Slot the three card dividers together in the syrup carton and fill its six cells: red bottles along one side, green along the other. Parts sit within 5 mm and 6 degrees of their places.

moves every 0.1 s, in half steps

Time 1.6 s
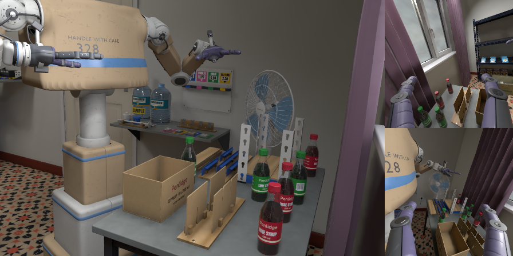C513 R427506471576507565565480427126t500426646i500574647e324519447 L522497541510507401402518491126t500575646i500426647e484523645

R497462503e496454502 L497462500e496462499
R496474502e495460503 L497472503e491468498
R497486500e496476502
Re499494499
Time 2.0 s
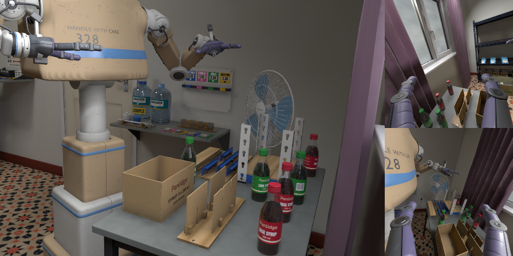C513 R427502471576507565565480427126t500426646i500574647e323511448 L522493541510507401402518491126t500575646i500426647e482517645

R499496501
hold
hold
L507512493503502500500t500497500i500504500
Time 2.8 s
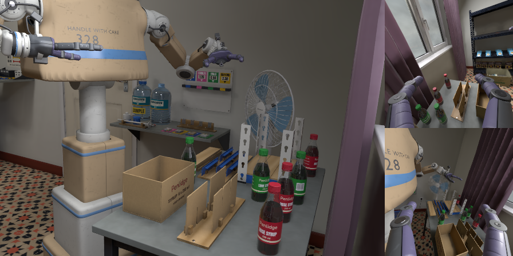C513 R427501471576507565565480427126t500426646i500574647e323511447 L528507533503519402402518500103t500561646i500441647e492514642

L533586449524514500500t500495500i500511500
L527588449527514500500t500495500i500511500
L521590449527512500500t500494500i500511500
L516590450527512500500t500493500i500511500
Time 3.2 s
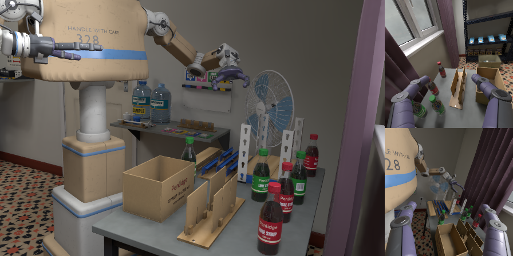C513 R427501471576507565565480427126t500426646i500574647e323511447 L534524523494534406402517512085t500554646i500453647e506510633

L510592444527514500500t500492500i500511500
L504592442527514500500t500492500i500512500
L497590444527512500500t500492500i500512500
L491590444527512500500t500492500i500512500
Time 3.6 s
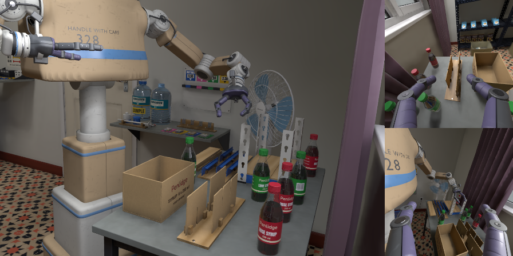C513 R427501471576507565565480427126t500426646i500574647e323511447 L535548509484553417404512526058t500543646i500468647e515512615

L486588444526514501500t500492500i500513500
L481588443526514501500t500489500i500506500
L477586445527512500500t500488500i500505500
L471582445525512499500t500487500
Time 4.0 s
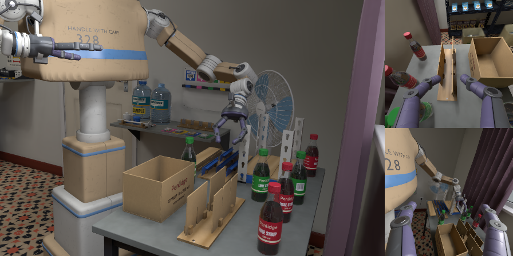C513 R427501471576507565565480427126t500426646i500574647e322511448 L531568497474567430408505538036t500529647i500477647e518513592

L470572452521510500500t500497499i500507498
L477554466517506499500t500490497i500517494
L485536478511504499500t500495499i500505499
L491518492506502500500t500489497i500510496
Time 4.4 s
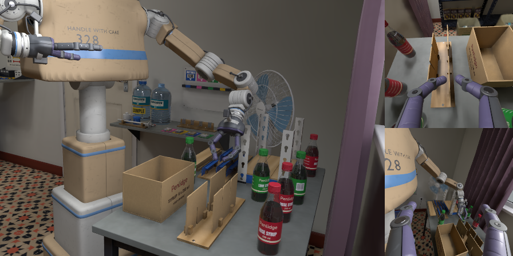C513 R426501471576507565565480427126t500426646i500574647e322511448 L526579490471574439410500543016t500520645i500488644e516510574

Lt500501501i500491503
hold
Li500490503
hold
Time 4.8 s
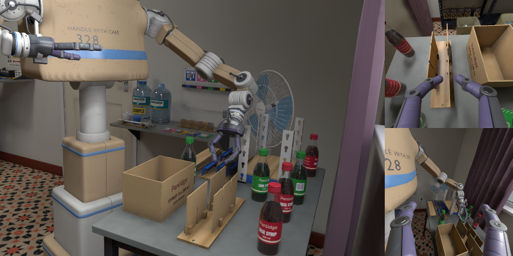C513 R426501471576507565565480427126t500426646i500574647e322511448 L526580490471574439410500543024t500521646i500480646e516510573

L499496501
hold
hold
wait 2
L497496506
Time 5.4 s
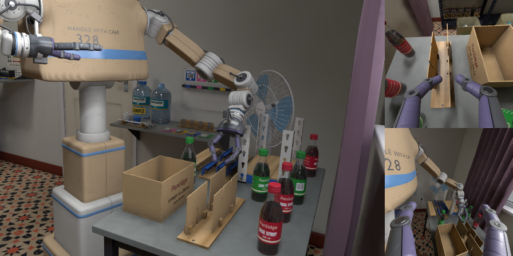C513 R426501471576507565565480427126t500426646i500574647e322511448 L526580490471574439410500543026t500521646i500479646e516510573

L496494507
hold
hold
hold
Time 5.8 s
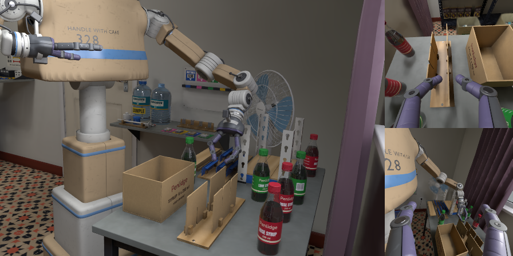C513 R426501471576507565565480427126t500426646i500574647e322511448 L526579490471574439410500543026t500521646i500479646e516510574

L499510501t500496500i500505500
L499524501
L500534500t500496500i500505500
L500536500500500500500t500496500i500505500
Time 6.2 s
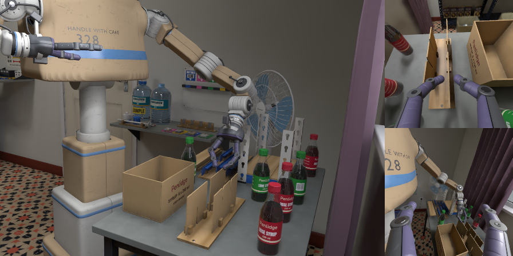C513 R427501471576507565565480427126t500426646i500574647e322511448 L526585490471574439410500543017t500517646i500484646e515510570

L496534502t500496500i500505500
L499524501t500496500i500505500
L499512504t500496500i500505500
Lt500496500i500505500
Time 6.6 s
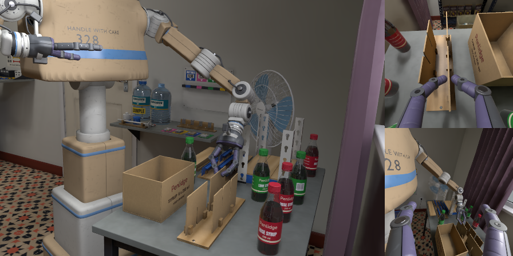C513 R426501471576507565565480427126t500426646i500574647e322511448 L526590490471574439410500543006t500512646i500490647e512507561

Lt500496500i500505500
L497496506t500496500i500505500
Lt500496500i500502500
Lt500492496i500513493
Lt500484491i500526484
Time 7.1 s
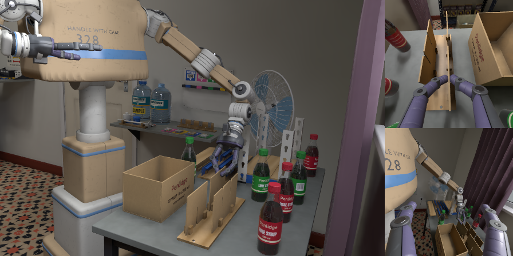C513 R426501471576507565565480427126t500426646i500574647e322511448 L527590490471574440410500543000t500508646i500493647e512507561

Lt500477486i500535475
Lt500478487i500534477
Lt500478487
hold
L496494504
hold
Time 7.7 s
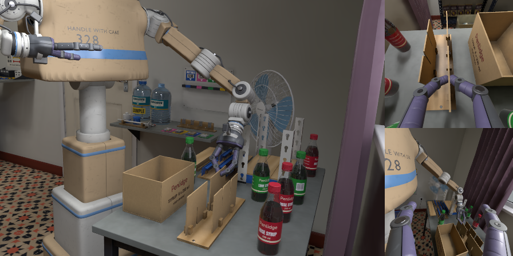C513 R426501471576507565565480427126t500426646i500574647e322511448 L527590490471574440410500543000t500507645i500494646e512507561

hold
Rt500505500i500494500 L493478505
Rt500512500i500488500 L493456505
Rt500511500i500489500 L497432506
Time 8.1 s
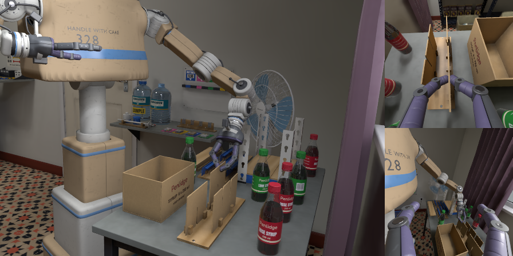C513 R426501471576507565565480427113t500434646i500564647e322511448 L526585490471574440410500543000t500507645i500494646e514510568

Rt500509499i500490499 L497414506500500500500
Rt500507500i500489500 L496398502
Rt500506500i500489500 L493390499e524474521
Rt500506500i500488500 L485388489e526464510
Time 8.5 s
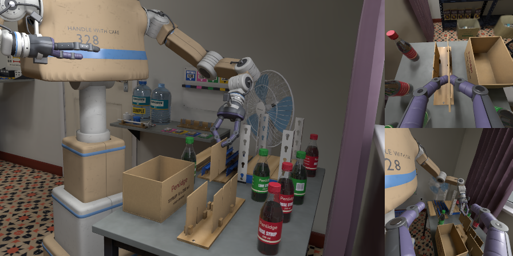C513 R427501471576507565565480427091t500444646i500552647e322511448 L526563490472575440410500543000t500507645i500494646e518509577

Rt500507500i500489500 L473392482499500501500e526458501
Rt500507500i500489500 L459400474499498501500e524454494
Rt500508500i500488500 L446408465e517456481
Rt500508500i500488500 L437418457501496501500e509458465
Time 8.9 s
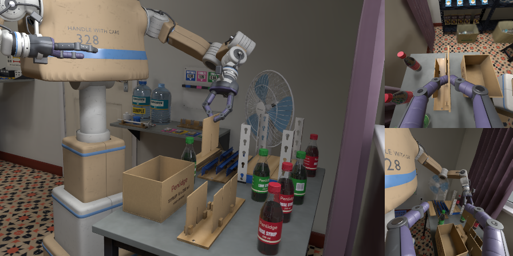C513 R427501471576507565565480427071t500452646i500540647e322511448 L518545484473574439409501542000t500507645i500494646e523500577

Rt500508500i500488500 L429424450501496501500e500464452
Rt500508500i500488500 L425436446499496501500e491472444
Rt500511500i500488500 L420444442499496501500e488466438
Rt500512500i500494500 L417458439499494501500e479472433
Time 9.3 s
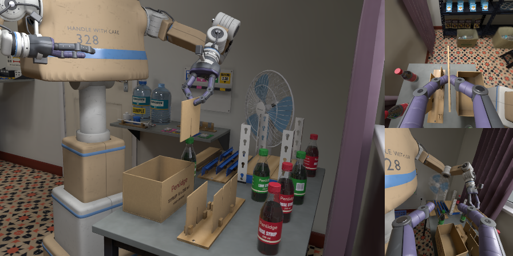C513 R426501471576507565565480427046t500463646i500525647e322511448 L502531472474575438408500538000t500507645i500494646e522493566

Rt500512500i500496500 L413470438500494500500e468480428
Rt500509500 L416482441500494500500
Rt500506498i500488496 L425490446
Rt500505500i500499500 L442496459497496500500
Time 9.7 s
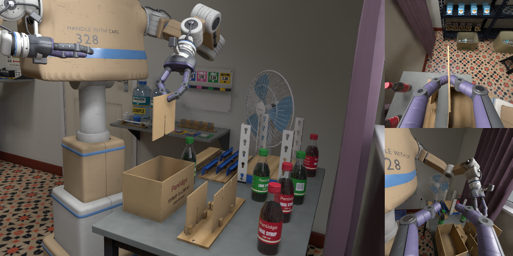C513 R426502471576507565565480427024t500476645i500517645e322511448 L483528457477575438406500535000t500507645i500494646e514490551

Rt500507498i500491497 L460496475
Rt500502501i500505502 L481496491
L494498500500500500500
Rt500498501
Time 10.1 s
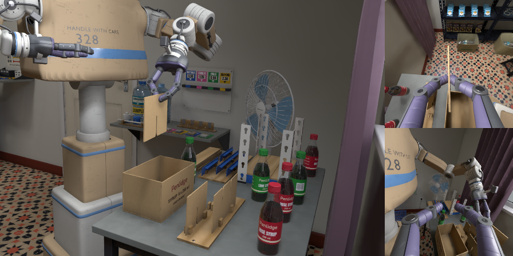C513 R426501471576507565565480427024t500479646i500520647e323511448 L480528454478574437406500533000t500507645i500494646e511490547

hold
Ri500501500
hold
R499496507 L502496504
L504498504
hold
